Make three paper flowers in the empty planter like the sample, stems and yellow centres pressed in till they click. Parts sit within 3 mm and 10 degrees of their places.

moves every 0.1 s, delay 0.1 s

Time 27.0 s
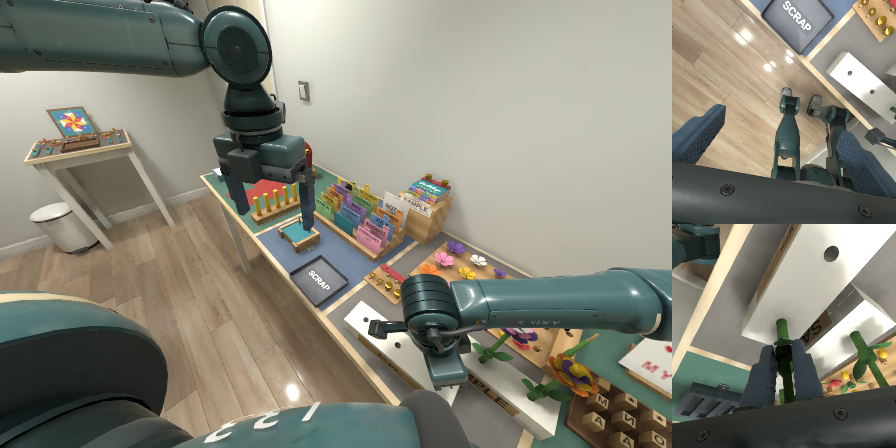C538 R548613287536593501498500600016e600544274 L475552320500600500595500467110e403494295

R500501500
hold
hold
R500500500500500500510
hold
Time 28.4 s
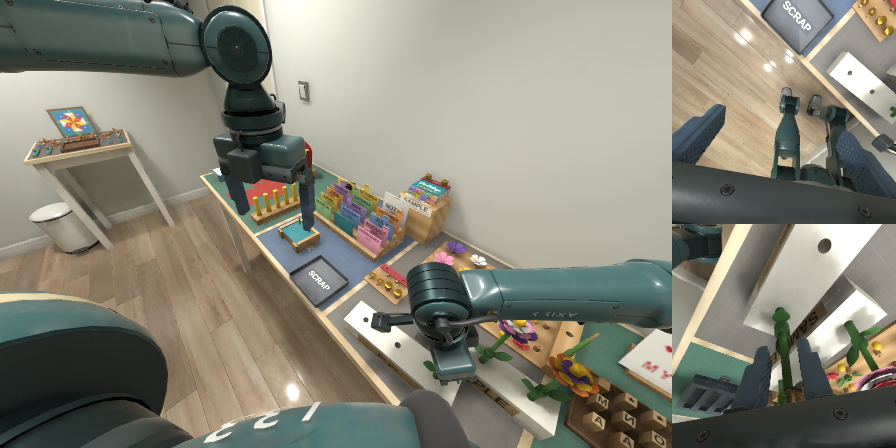C538 R548604287534594501498500600026e603540272 L475552320500600500594500467110e403494295

R523455502499500504500e524462474
R531460503499500504500e527474467
R538467505499500504500e530486462
R543474507500500504500
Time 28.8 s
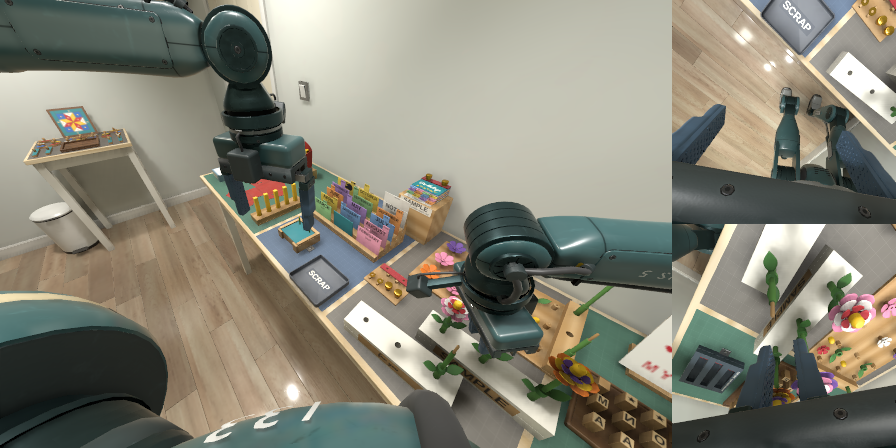C538 R558585288528596501498500600020e613526261 L475552320500600500594499467110e403494295

R546480509500500504500
R548485510500500504500
R549489512500500504500
R549493514500500504500
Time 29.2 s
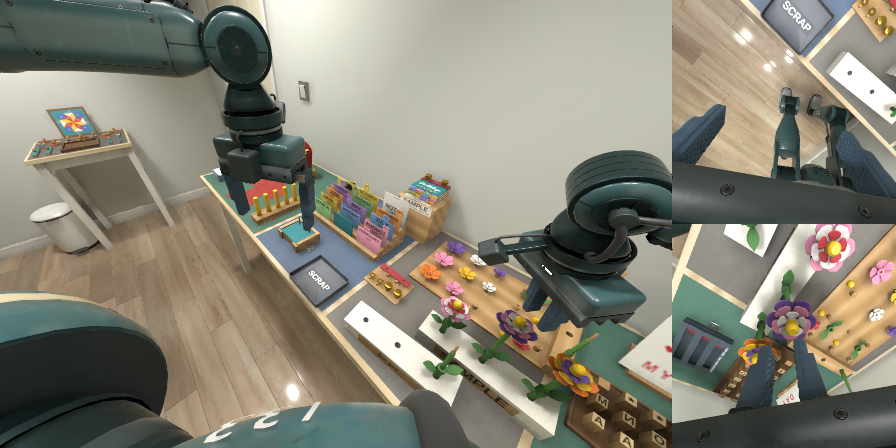C538 R577576292521598501498500600020e624525244 L475552320500600500594500467110e403494295

R549496515500500504500
R549499515500500504500
R549501516500500504500
R549502518500500503500
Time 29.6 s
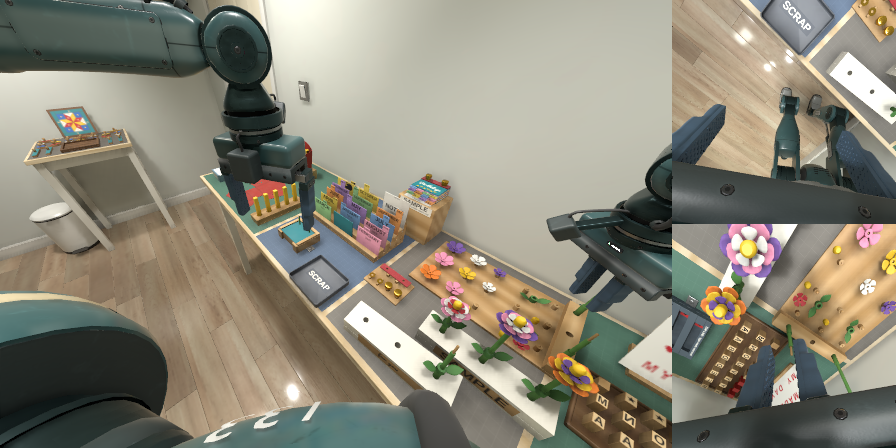C538 R599573298514599500498500600020e629528234 L475552320500600500594500467110e403494295

R548503519500500503500
R547505520500500504500e499501504
R546506522500499504500e497501509
R546507523500499504500e494500518
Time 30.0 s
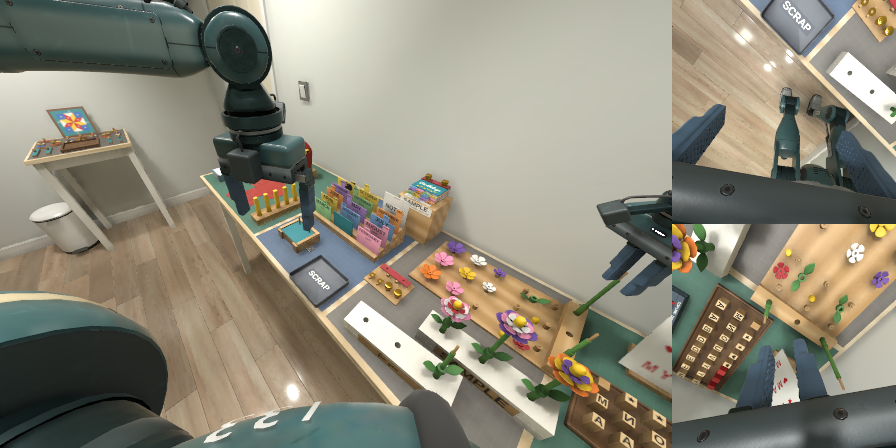C538 R620575306508600500498500600020e629530233 L475552320500600500594500467110e403494295

R545509524500500504500
R542510525501500503500
R538511524501500503500
R529512520
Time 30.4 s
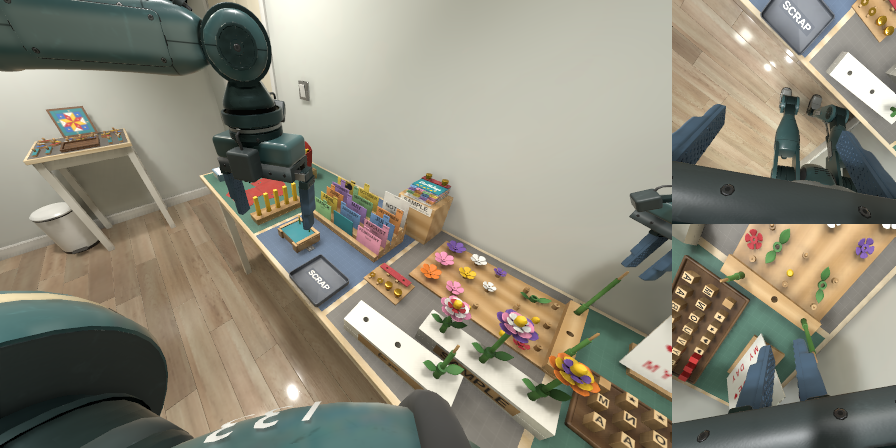C538 R639578316502600500498500600020e626530242 L475552320500600500594500467110e403494295

R520511515
R510508509
hold
hold
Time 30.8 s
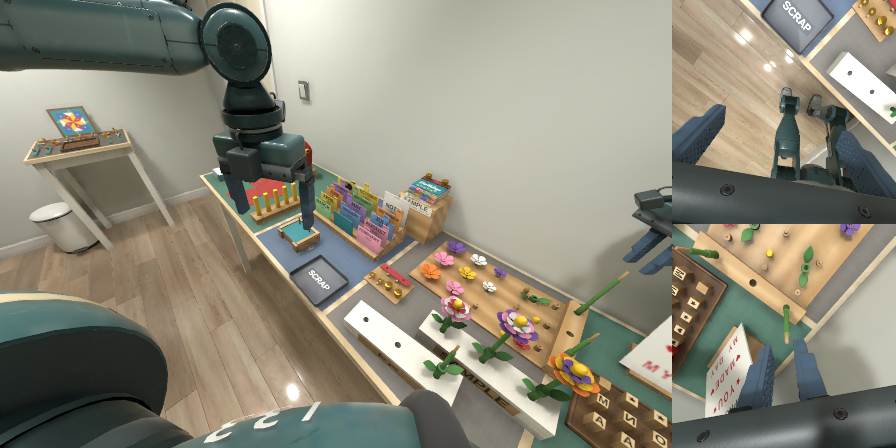C538 R649582322500600500498500600020e620532253 L475552320500600500594500467110e403494295

hold
R500508501
R501518502
R501530502
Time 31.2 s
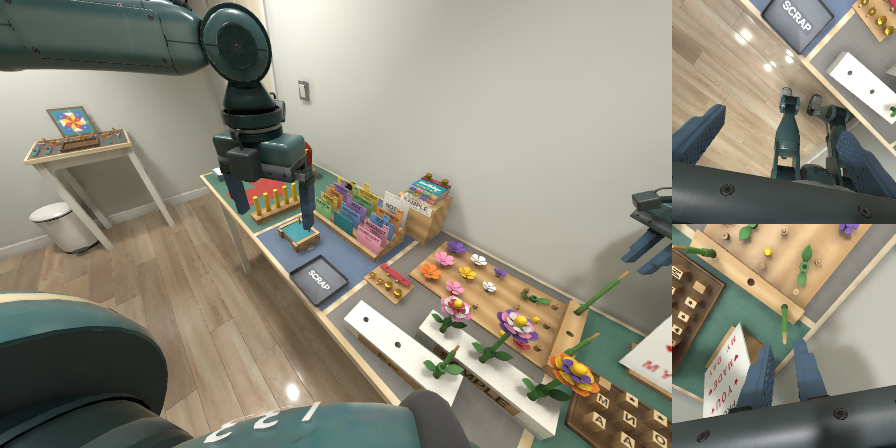C538 R649584322500600500498500600020e620533253 L475552320500600500594500467110e403494295

R500536501
R500537500
R500533500
R500525500
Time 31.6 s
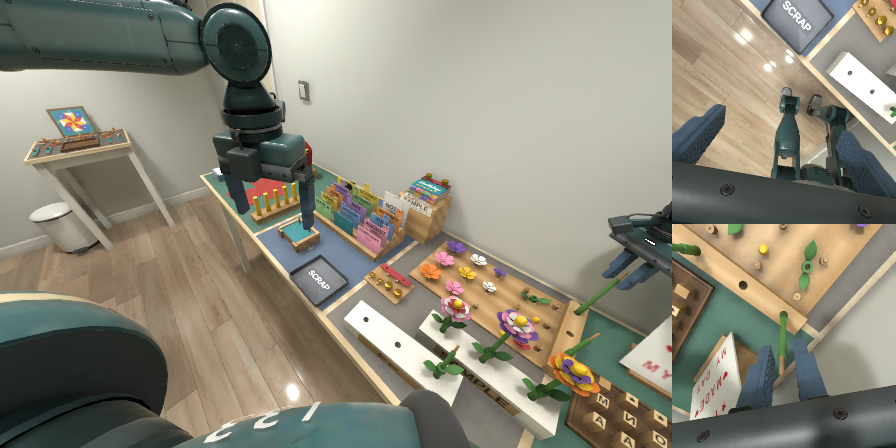C538 R649596323500600500498500600020e620539254 L475552320500600500594500467110e403494295

R500516500
R500507500
hold
hold
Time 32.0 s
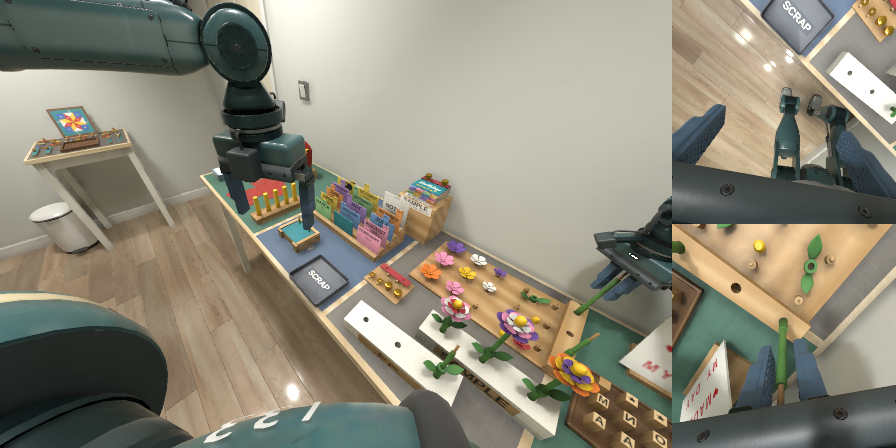C538 R649605323500600500498500600020e619543254 L475552320500600500594500467110e403494295

R500500500500500500480
hold
hold
hold
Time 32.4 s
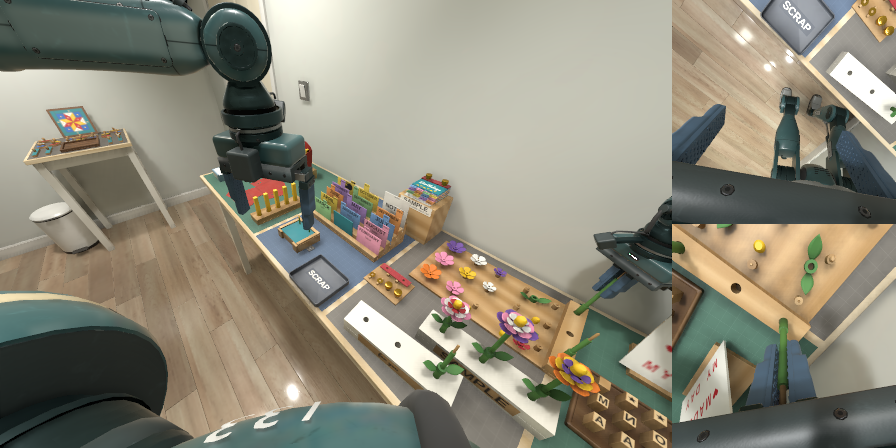C538 R649606323500600500498500600008e619543254 L475552320500600500594500467110e403494295

hold
hold
R500487500
R499473500
R494460499
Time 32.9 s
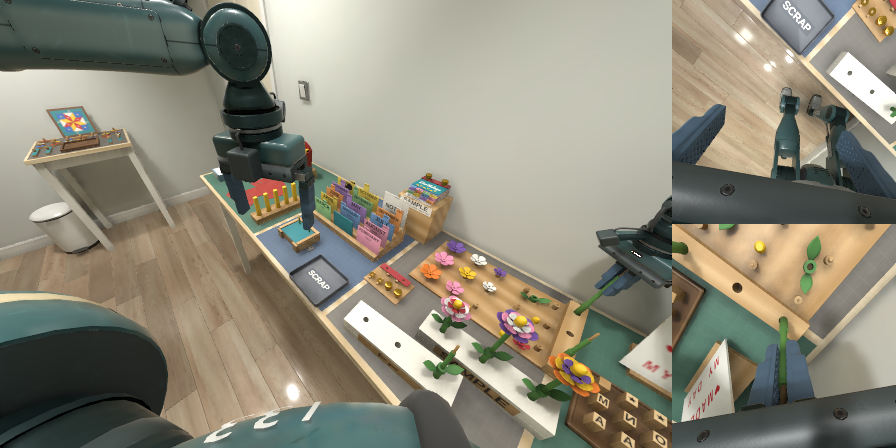C538 R649602323500600500498500600007e619542254 L475552320500600500594500467110e403494295

R487453498500499500500
R477453497500498500500
R467457495499498501500
R459463494499498501500
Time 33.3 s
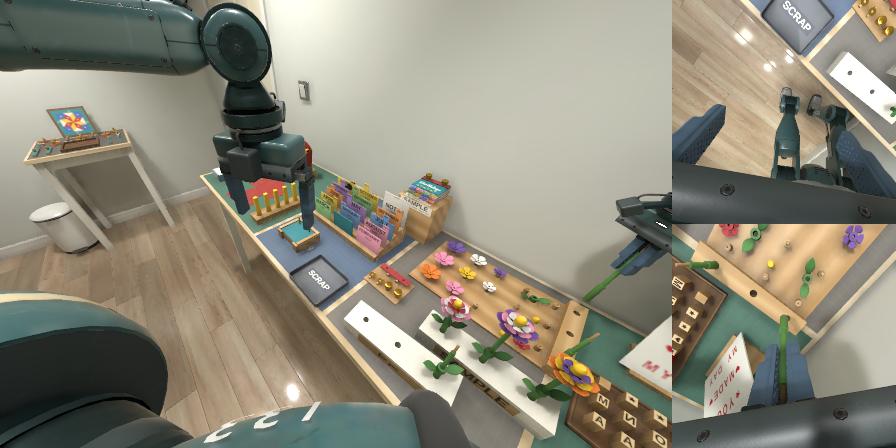C538 R642583322501600500496500600007e622534250 L475552320500600500594500467110e403494295

R455469494
R451474494500498500500
R449478494
R447481493499498501500e499490498
